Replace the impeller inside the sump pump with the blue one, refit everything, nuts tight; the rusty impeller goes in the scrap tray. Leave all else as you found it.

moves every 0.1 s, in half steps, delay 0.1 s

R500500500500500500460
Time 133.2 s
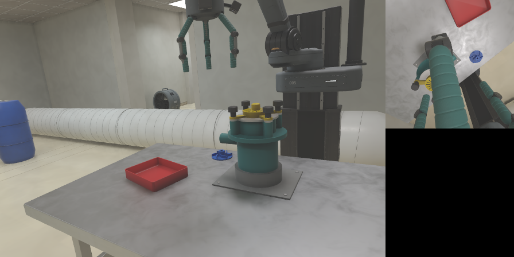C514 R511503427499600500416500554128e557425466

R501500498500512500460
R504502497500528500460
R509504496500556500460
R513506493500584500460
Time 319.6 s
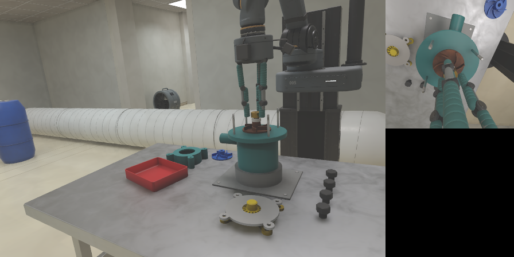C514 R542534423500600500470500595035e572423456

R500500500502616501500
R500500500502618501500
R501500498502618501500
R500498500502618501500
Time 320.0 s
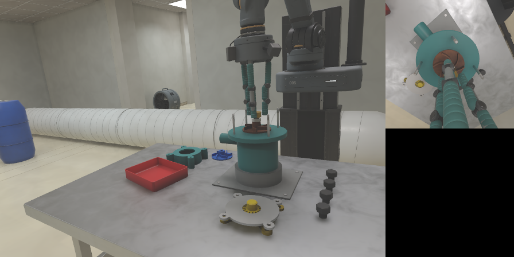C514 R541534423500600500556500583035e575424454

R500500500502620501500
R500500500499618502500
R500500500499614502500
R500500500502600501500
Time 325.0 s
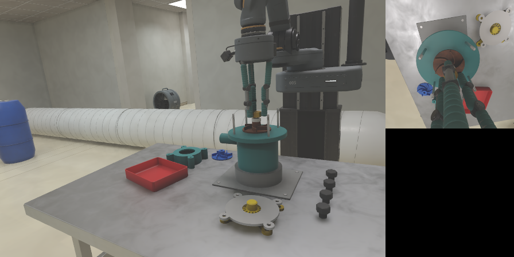C514 R542534423499600500500500400034e566423462

R501500498500614500500
R500500500500618500500
R500500500500618500500
R502500501500620500500
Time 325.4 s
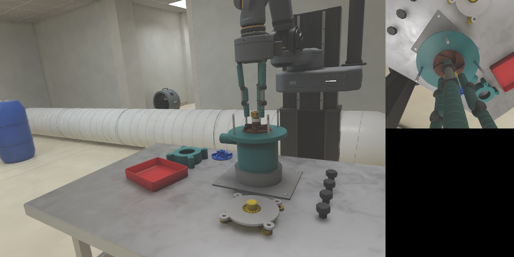C514 R541534423500600500428500430035e567423460

R502500501502620501500
R500500500502618501500
R501500498500616500500
R500500500500618500500
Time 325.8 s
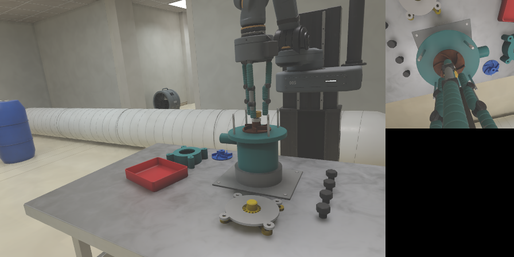C514 R541534423500600500401500514035e570423458

R500500500500620500500
R500500500502618501500
R500500500502616501500
R500500500502618501500
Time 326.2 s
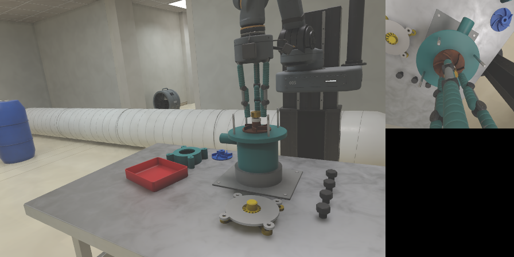C514 R541534423500600500449500586035e572423457

R500498500499618502500
R500498500499620502500
R503500499502618501500
R501500498502618501500
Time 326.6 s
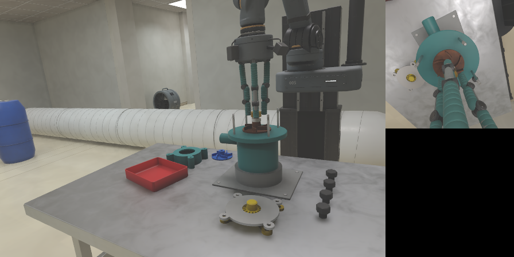C514 R541534423500600499535501594035e574423455

R500502500502618501500
R499500502500618500500
R500500500500618500500
R500500500502616501500
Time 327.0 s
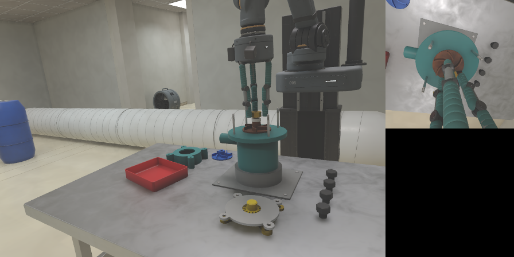C514 R542534423500600500595500531035e576424454

R500500500502602501500
R500500500502584501500
R500500500502548501500
R500500500500516500500
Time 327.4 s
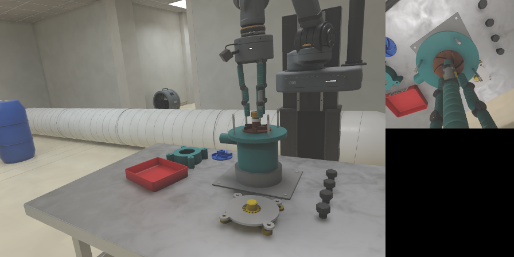C514 R542534423500600500589500455035e578425453

hold
hold
R500500500500492500483
R500500500500478500500
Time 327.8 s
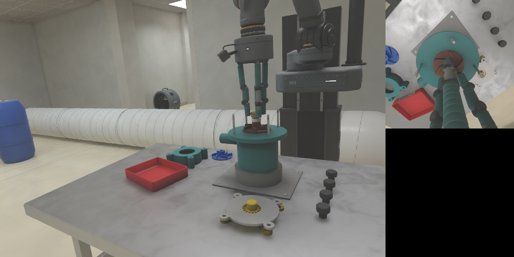C514 R542534423500600500586500449035e578425453

R500500500500440500500
R500500500500402500500
R503500499500384500500
R503500499498382499500
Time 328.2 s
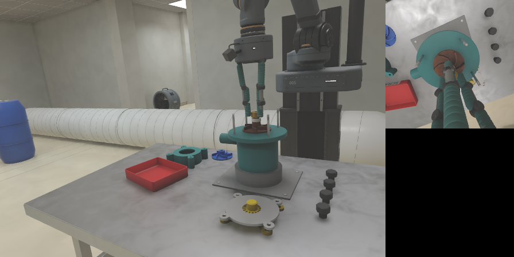C514 R541534423500600500599500489027e577425453

R501500498498382499500
R501500498500382500500
R501500498498380499500
R500500500499380497500
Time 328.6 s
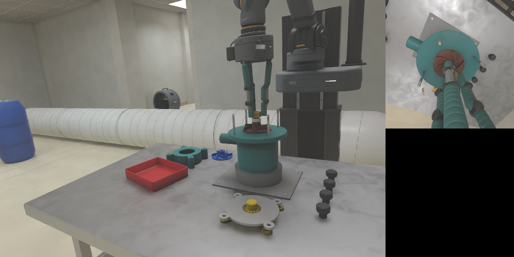C514 R541534423499600500570500571027e575424454

R500500500501382498500
R500498500498382499500
R501498498499382497500
R501498498501382498500
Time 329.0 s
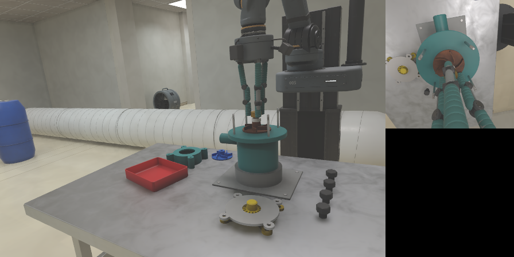C514 R541534423499600500488500599027e573423456

R500498500499382497500
R500498500499380497500
R500498500500380500500
R500498500500382500500
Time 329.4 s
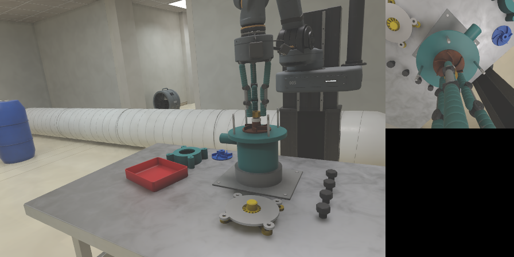C514 R541534423500600500415500552027e571423458

R500498500501382498500
R500498500501382498500
R500498500501382498500
R500498500500380500500
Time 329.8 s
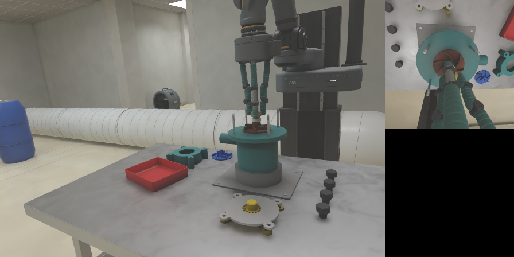C514 R541534423500600500406500466027e569423460

R500498500498380499500
R500496500501384498500
R500496500501400498500
R500498500500420500500
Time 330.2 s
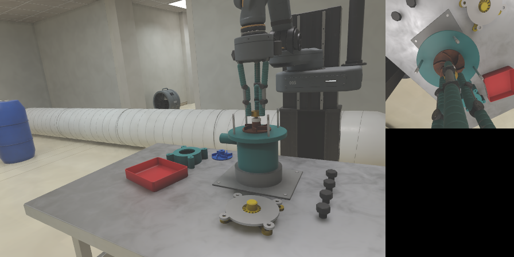C514 R542534423500600500467500406027e566423461

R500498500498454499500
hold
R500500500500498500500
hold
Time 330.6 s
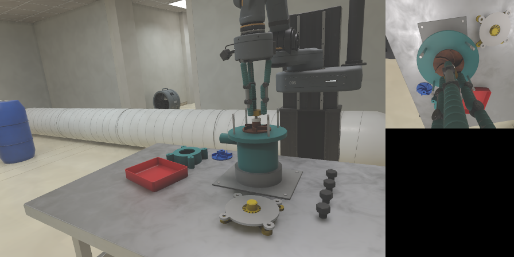C514 R542533423500600500505500400027e565423463

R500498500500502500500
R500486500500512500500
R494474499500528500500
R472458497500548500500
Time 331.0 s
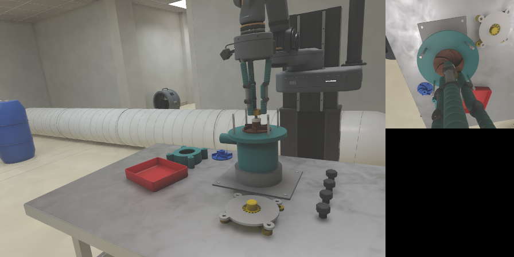C514 R541532423500600500501500400027e566423463

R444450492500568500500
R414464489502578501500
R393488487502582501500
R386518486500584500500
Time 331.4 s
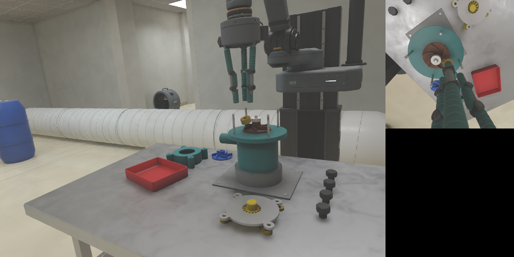C514 R530523421500600500456500410028e563424463

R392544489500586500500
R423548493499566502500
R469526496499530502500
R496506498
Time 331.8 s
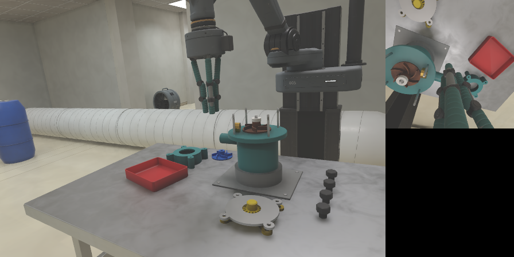C514 R509530419501600500414501450018e548434456

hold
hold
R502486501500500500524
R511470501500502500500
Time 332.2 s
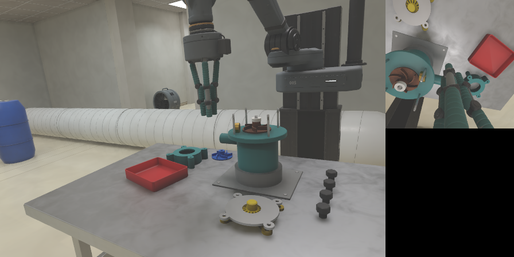C514 R508530418500600500412500452018e547435456

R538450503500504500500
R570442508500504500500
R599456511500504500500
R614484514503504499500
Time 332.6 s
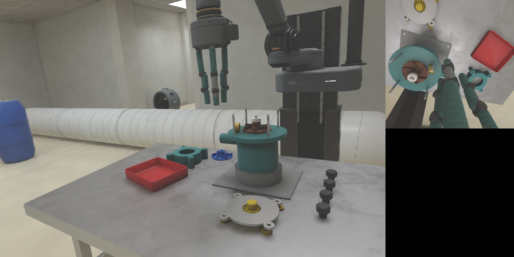C514 R516521419500600499411500455041e555428460

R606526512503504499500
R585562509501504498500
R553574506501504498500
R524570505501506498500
